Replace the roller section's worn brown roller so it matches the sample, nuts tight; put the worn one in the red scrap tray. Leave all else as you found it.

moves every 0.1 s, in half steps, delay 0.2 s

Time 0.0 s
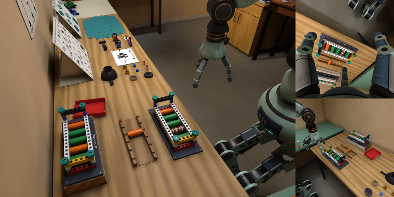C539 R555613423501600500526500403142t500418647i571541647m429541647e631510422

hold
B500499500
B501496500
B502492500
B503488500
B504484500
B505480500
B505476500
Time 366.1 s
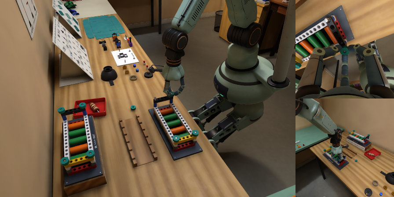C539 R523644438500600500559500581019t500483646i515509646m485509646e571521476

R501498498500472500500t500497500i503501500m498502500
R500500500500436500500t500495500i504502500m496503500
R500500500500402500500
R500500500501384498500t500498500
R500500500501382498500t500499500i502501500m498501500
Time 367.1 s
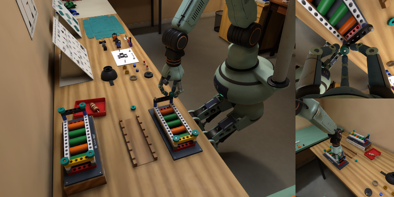C539 R523643438500600501432500574032t500476646i521512646m479513647e571521475

R500500500500382500500
R500500500501384498500
R499500502501382498500
R500500500500382500500
R500500500500384500500
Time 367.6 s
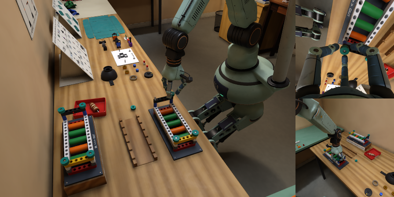C539 R523643438500600501404500472033t500475646i521513646m479512647e571521476

R502500501501382498500
R500500500501382498500
R500500500500382500500
R500500500500384500500
R500500500500382500500
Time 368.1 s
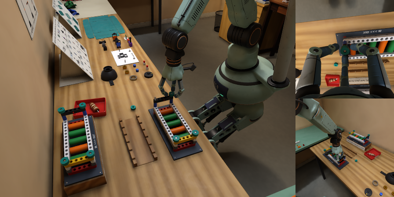C539 R523643438501600501483501401033t500475646i521513646m479512647e571521476

R500500500500382500500
R500500500500384500500
R500500500500380500500
R500500500500382500500
R500500500500392500500
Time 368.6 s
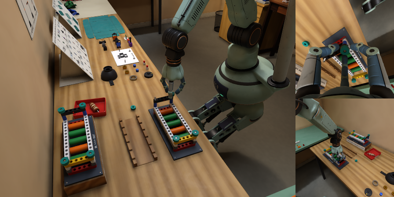C539 R523643438500600500580500440033t500475646i521513646m479512647e571521476

R500500500500434500500
R500500500500476500500
R500500500500496500500
hold
Rt500504500i496498500m504498500
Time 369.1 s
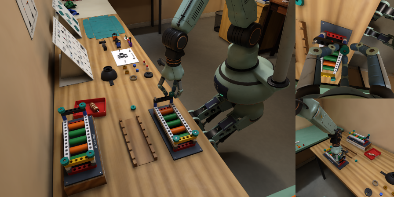C539 R523643438501600500599499511033t500475646i521513646m479512647e571521476

R500500500500502500500
R500500500500506500500m504497500
R500500500500508500500t500504500i496498500m504497500
R500500500500508500500i496498500m504497500
R500500500500514500500t500504501i496497500m505497500
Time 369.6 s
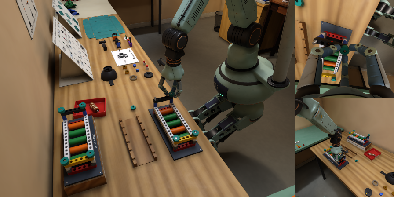C539 R523643438501600500600499509025t500479646i518511646m482510647e571521476

R500500500500528500500t500499500i499499499m502499499
R500502500500562500500t500505497i492495496m509495495
R500502500500596500500t500512494i484492491m516490490
R500500500500614500500t500516492i480490488m520487487
R500500500500618500500
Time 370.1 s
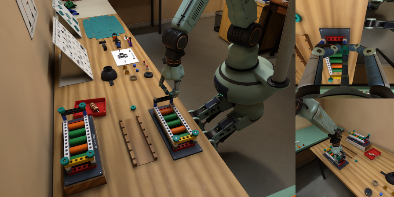C539 R523644438501600500596500473020t500481646i516509646m485510647e571521476

R500500500500616500500m518486488
R500498500500616500500
R500498500500616500500
R500498500500618500500
R500498500500616500500
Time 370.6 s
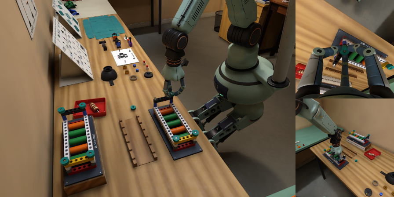C539 R523644438500600500518500402018t500482646i515509646m485509646e571521476

R502498501500620500500
R502498501500618500500
R500498500500618500500
R500498500500618500500i481491490m517484489
R502498501500616500500
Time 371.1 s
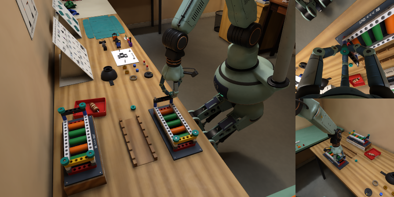C539 R523644438500600501420501440018t500482646i515508646m486510646e571521475

R501498498500616500500i480493490m515482489
R501498498499612502500i478494489
R499498497499586502500
R499500497500556500500i476498489m512481489
R500500500500542500500i477502489m512478488
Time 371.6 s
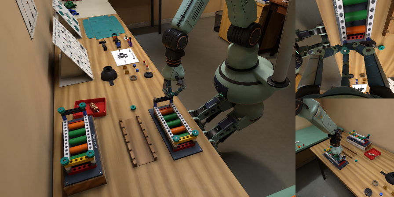C539 R523644438500600501408500539018t500482646i517503646m488512646e571521475

R500498500499540502500
R500500500500484500500i476506490m510475488
hold
Rt501514493i476506490m511475487
hold
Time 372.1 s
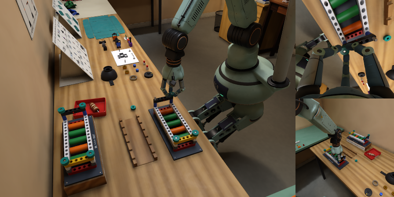C539 R523644438500600501415500552018t500483645i516503645m487512646e571521475

Rt501514493i477506490
Rt500507497i488502496m508488495
R501498503t500499500i500499500m501500500
R501496503t500498500i502501500m498501500
R501496503t500496500i503503500m496501500
R500496500t500492500i506508500m491502500
Rt500492500i507509500m491502500
Rt500495501i505509501m494501500
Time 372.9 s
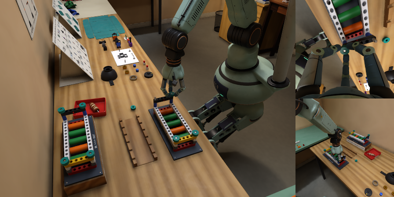C539 R523643438501600501414500552023t500480646i519504646m485513647e571521476

R500500500i502505501
Rm499499500
R500492500t500498500i501501500m497500500
R500476500i501501500
R495464501500494500500m498501500
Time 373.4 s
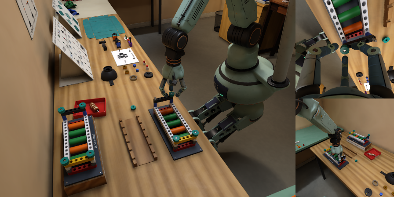C539 R523643438501600501415500552038t500473647i524514647m477514647e571520476

R486462501500480500500t500499500
R471472502500460500500
R454484504500436500500
R442498504500422500500
R440508505500418500500
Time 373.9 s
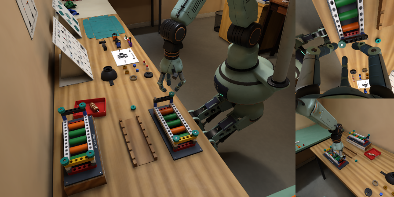C539 R519635438500600501407500538042t500471646i525515647m475515647e574519478

R440514505500416500500
R440520505500416500500
R439524506500416500500
R440528505500416500500
R442530504499420502500
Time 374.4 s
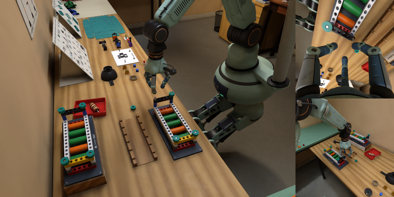C539 R503637439501600500407501463042t500471647i525515647m475515647e564525475

R442536504499420502500
R443540507499420502500
R444544505499422502500
R450548504501428503500
R459552504501440503500
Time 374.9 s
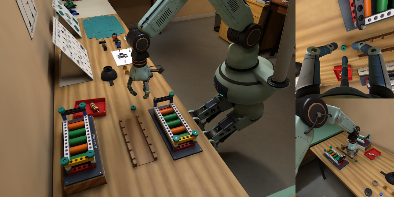C539 R487646441501600500459500409042t500471647i525515647m475515647e551536472

R471546502500460500500
R486536501500478500500
R495522501
R499510502499498502500
hold
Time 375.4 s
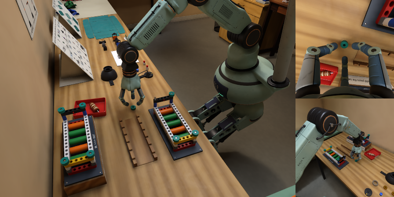C539 R477658441501600500506500400042t500471647i525515647m475515647e542547470

hold
hold
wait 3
R501512498t500505500i496497500m505497500
R501524498
R500530500t500505500i495497500
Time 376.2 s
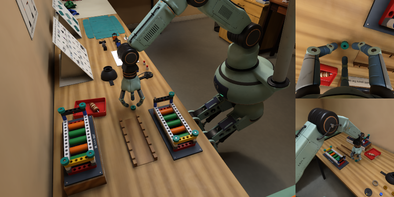C539 R477659441501600500506500400042t500471647i525515647m475515647e542547470

R500528500t500505500i495498500m505497500
R500520500t500505500i495498500m505497500
R500510500t500505500i495498500
Rt500505500i495497500m505497500
Rt500505500i495497500m505497500
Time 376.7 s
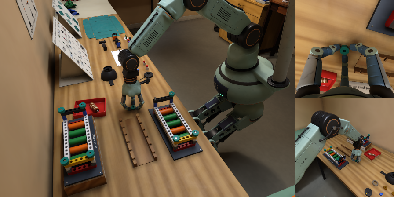C539 R477666441501600500506500400027t500478647i519511647m481511647e539551469

Rt500502499i496498498m504498498
Rt500508496i489493494m511493494
Rt500514492i482489488m518489488
Rt500516491i480488487m520489487
Rt500515492m519490488
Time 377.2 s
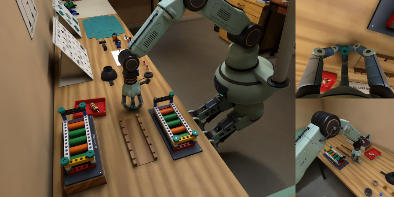C539 R477666441501600500506500400020t500482646i516509647m484509647e539551469

hold
Rt500514493m519491489
hold
hold
R500484500500498500500
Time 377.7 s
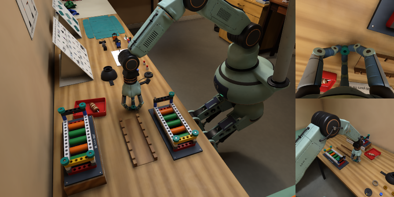C539 R477666441501600500506500400018t500483646i515509646m485508646e539551469

R504464498500492500500
R515446495500472500500
R526436492500452500500
R533436487500434500500
R538442485501422498500
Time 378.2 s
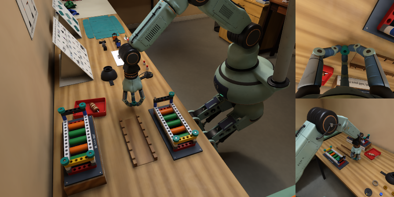C539 R479658441500600500521500402018t500483646i516509646m485508646e542546469

R541450484501416498500
R541456484500416500500
R542460483500414500500
R542466483501412498500
R545470482501410498500
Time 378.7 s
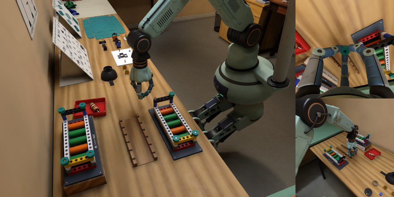C539 R490643437500600500582500443018t500483646i516509646m485508646e553535471

R544476484500414500500
R538484485500422500500
R532494488500434500500
R521506491500456500500
R511512497501476498500
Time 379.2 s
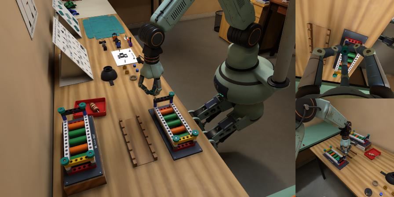C539 R502637432500600500598500518018t500483646i516509646m485508646e561528471

R505510499499490497500
hold
Rm519492489
hold
hold
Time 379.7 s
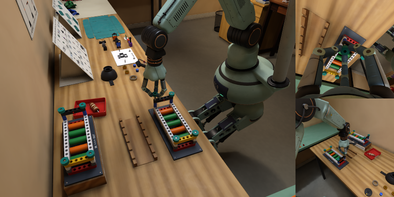C539 R504639431501600500594499535018t500483646i516509646m485508646e562527471

hold
hold
R500502500
R498506499
R499510497
R501510498
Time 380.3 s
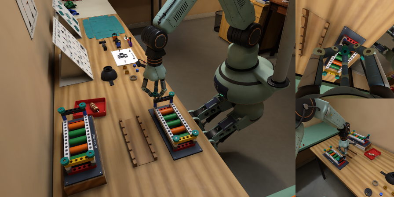C539 R504639431501600500594499534018t500483646i516509646m486509646e562527471

R500510500i479488487m518491490
R500512500
R500512500
R500510500
R500506500
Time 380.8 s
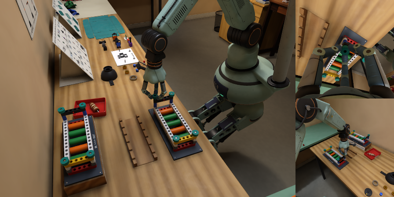C539 R504642431501600500594499534018t500483646i516509646m486509646e561528470

hold
hold
R500500500499528502500
R500500500500558500500
R498500499500584500500
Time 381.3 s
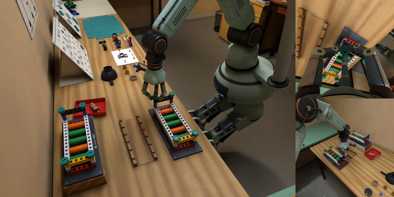C539 R504643431501600500595499532018t500483646i516509646m486509646e560529470

R497500501500604500500
R499500502500610500500
R499500502500612500500
R499500502500612500500
R499500502500612500500
